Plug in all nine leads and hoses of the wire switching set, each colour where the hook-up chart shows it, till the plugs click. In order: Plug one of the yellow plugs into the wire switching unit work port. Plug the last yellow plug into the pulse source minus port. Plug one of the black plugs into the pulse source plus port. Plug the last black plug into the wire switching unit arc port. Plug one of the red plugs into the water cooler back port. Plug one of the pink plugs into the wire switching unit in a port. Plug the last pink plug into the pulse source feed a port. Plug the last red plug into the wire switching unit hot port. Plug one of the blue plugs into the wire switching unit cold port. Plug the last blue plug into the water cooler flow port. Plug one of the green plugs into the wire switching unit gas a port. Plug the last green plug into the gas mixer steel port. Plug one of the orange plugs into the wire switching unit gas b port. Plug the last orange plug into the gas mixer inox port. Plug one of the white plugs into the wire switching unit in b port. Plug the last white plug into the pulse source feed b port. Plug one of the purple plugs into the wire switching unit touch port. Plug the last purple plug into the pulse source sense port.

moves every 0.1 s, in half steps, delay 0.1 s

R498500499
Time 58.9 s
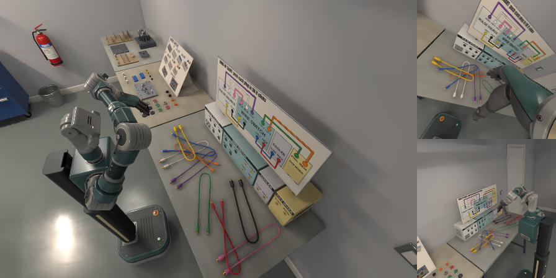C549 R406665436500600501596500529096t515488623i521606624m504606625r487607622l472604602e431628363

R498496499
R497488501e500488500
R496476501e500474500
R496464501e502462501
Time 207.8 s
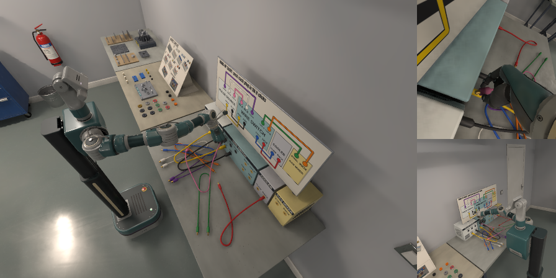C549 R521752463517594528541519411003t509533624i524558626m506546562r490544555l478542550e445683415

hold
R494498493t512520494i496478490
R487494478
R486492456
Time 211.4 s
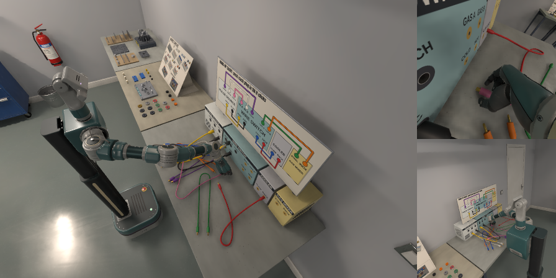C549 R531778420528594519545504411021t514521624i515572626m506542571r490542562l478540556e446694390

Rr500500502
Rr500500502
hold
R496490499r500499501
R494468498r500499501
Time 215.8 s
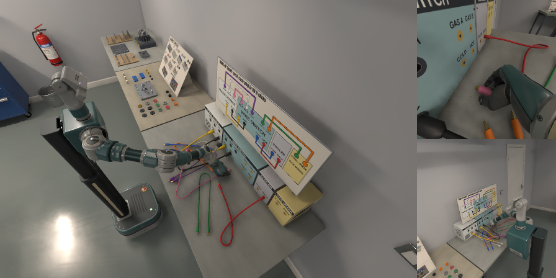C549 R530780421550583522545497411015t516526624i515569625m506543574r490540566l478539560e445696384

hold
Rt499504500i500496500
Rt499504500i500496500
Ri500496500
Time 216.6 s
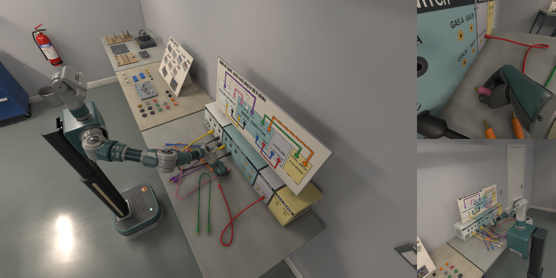C549 R530780421550583523545497411008t517530625i515562626m506543574r490540566l478539560e445696384

Rt503536483i507467482m500500497r500500497
Rt503539480i507465480m500500497l501500497
Rt503539480i507464480m500500497r500500497l501500497
R496500499m500500497r500500497
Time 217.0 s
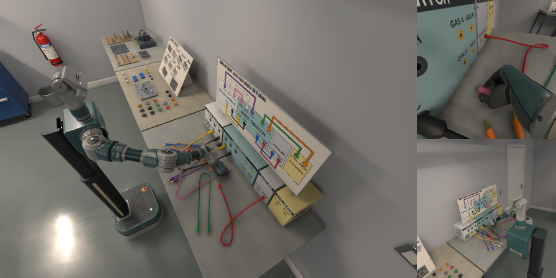C549 R530780421550583522545497411004t517532624i516560625m506544571r490540563l479539557e445696385

R496496499i508464479m500500497r500500497l500500498
R496494499m500500497r500500497l500500498
Rt502531486i507469484m500500497l500500498
Rt501524491i505476490m500500497r500501497l500501498
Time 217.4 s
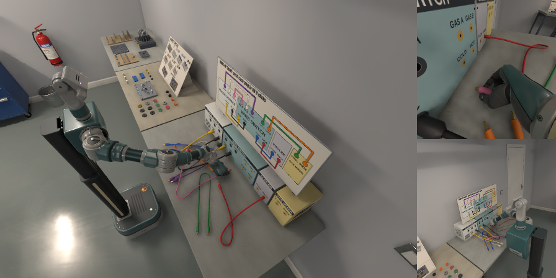C549 R530780421550584522545497411004t517533624i516560625m506544567r490540559l479540554e445696384

Rt500517494i503482493m500500497l500501498
Rm500500497r500501498l500501498
Rm500501498r500501498
hold
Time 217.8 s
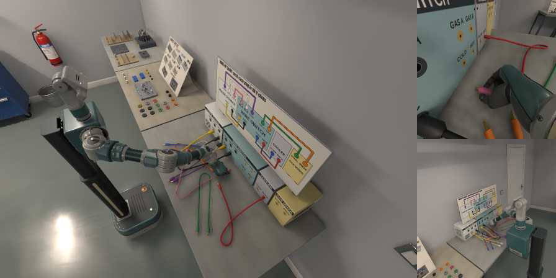C549 R530780421550584522545497411006t516531624i516560625m507544563r490541557l478541551e445696384

R494484500503498497500
R490458498507494494500r499502500l500501500
R485428494510490491500e492452446
R479408492514486490500e485446426
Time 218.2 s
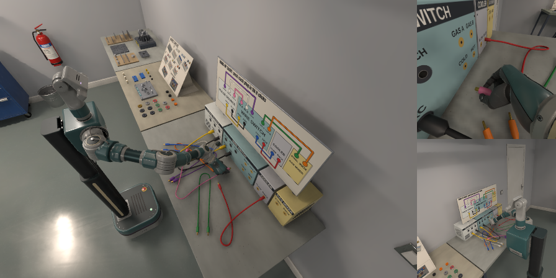C549 R529774421552581526547498412006t516531624i516560625m507545563r490543556l478542551e445693381

R477394493517482489500t501521493i503481492e475452414
R475390493518482487500t502525491i505477490e468460413
R476388495518482487500t502529488i505473487e462462418
R475390497518482487500t503532485i506470485e458468423
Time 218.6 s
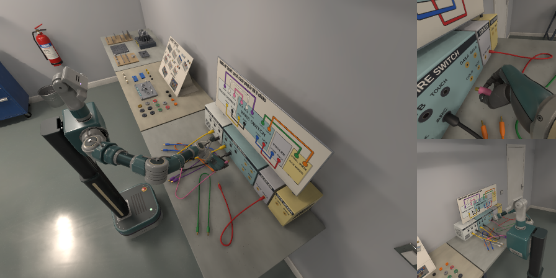C549 R524752420554573542557504418006t516531624i515560625m507545563r490543556l478542551e440682363

R475388497519484490500t504536483i507467482
R475390497519484490500t504539480i507464479
R475388497519484490500
R475390497518484492500
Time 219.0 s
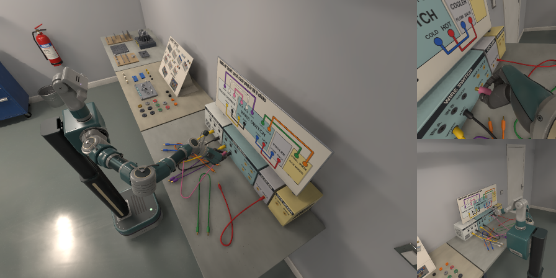C549 R519728420554562557567509427005t516532624i516560625m507545563r490543556l478542551e431677348

R475388497518484492500t503532485i506469484m500501499r500500499l500500499
R477388500518484492500t502526489i504474488e463494461
R476388502518484492500t502518494i503482493
R476388502517484494500
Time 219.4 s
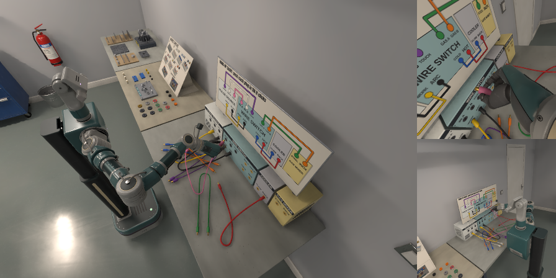C549 R515704419550550571576514436006t516532624i517560625m507546562r490543555l478542550e422676337

R474390501517486494500t502518494
R476388502517486494500i502483494
R474390505517486494500
R474390505517486496500
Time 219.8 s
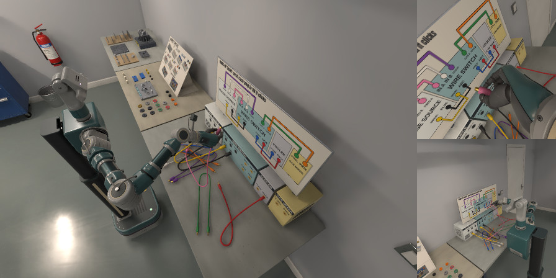C549 R510680420544538581583518447006t516531624i516560625m507546562r490543555l478542550e417676333

R474388507515486495500e493482497
R475388510515488495500
R474388512513488494500
R474390514513488494500t503520493i503480492m500499501l501500501
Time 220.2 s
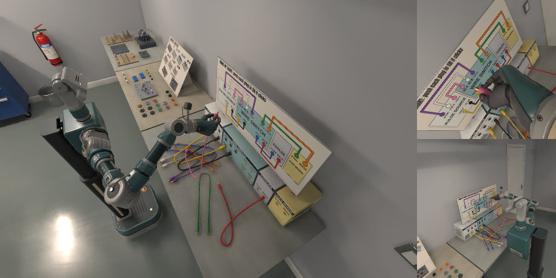C549 R505656422537527589588520457006t516532624i516561625m507546562r490543555l478542550e416672332

R474390514513488494500t503519494i503481493
R473390515510490495500t503518494i503482493
R473390520509490493500t502518494e508458520
R472390524509492493500i502482493
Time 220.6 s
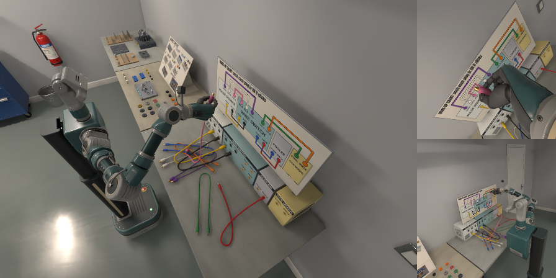C549 R500633425531519593592520466006t517532624i517561625m507545563r490543555l478542551e418667335

R471390526507494492500
R470392529505494491500
R470394536506498489500
R468396541505500487500t502520493i503481493e499444536
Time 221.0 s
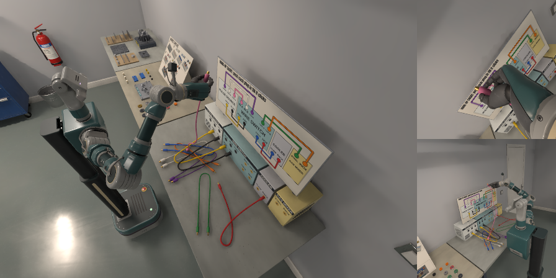C549 R494610430527512596595516472006t517532624i516560625m507545563r490543555l478542551e420656342

R463398548501506485500t502524491i504477490e497436544
R461402554499510485500t503528488i505473487e496436550
R458412566496518482500t504532486i505469485
R458422574495526479500t506535483i502466481
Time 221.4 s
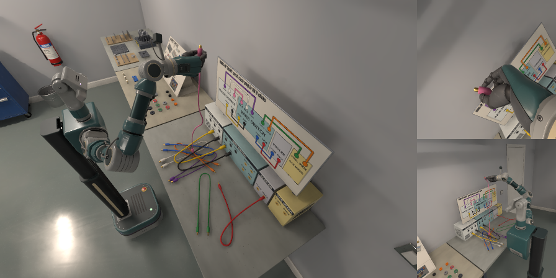C549 R488589441533509594594506467005t516532624i519560625m507545563r490543555l478542551e419643351

R455438579492534480500t507538480i506463479
R457454582490538481500i508464479
R458470583487540484500
R461484582486540486500e468436593
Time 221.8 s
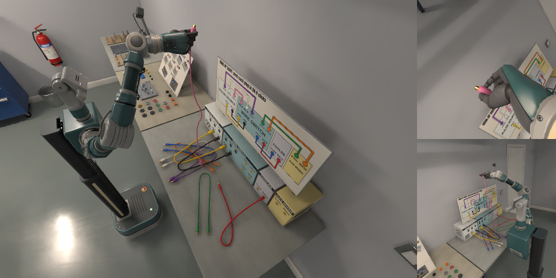C549 R480577457556509583583490445005t518533624i516560625m507545563r490543555l478542551e416628367

R463498582488542487500e465444600
R463510587489542489500e464454613
R465526594489540494500
R467544599491536497500t502537481
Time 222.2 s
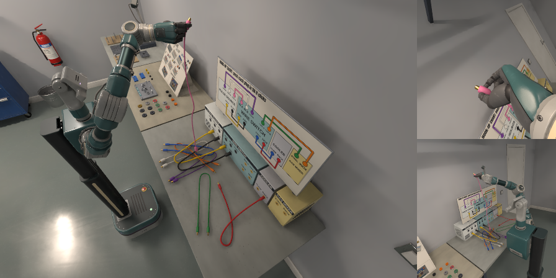C549 R474577474578510561562479424004t519533624i516560625m507545563r490543555l478542551e409615388

R471562594496526500500
R478578581502516505500
R483590562505506508500
R486600544509498510500
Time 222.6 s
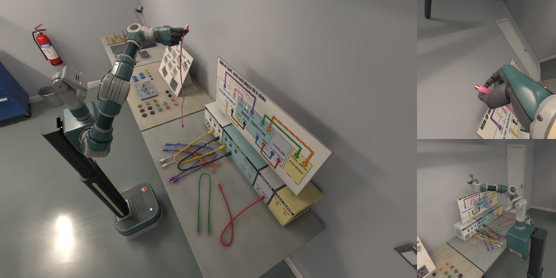C549 R470592492587513547549478416004t520533624i516560625m507545563r490543555l478542551e405614412

R485604529510494512500
R486608514510490514500
R487610501506490517500
R489612489506490519500
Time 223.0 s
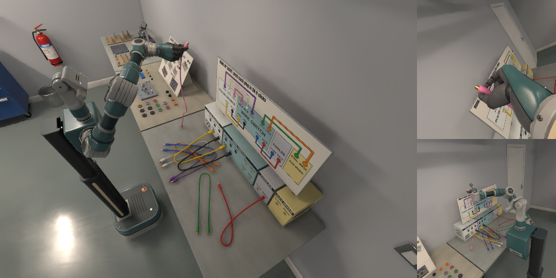C549 R467614498583517553555489417004t519533624i516560625m507545563r490543555l478542551e410618414

R488608481504490518500
R488608474502490518500t500537481i508463478
R490606471500492517500
R491606467497492518500e531526462
